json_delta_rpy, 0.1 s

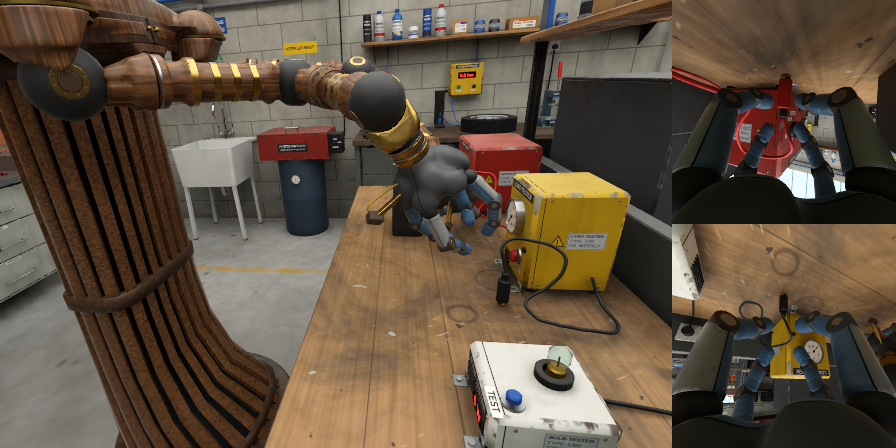R 770 -209 178, 52 24 -82, 21 89 40, 49, tips 0 -35 179, 35 0 179, 0 34 179, -35 0 179. L 845 252 76, 34 76 -55, -76 -12 -64, 50, tips 0 35 179, 34 0 179, 0 -35 178, -35 0 178. Camera 653 -813 442, -17 91 -38, 98 16 -6

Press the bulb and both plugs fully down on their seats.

{"left": {"position": {"x": -4.9, "y": -12.0, "z": 13.7}, "rotation": {"roll": -1.6, "pitch": 0.6, "yaw": -0.1}}}
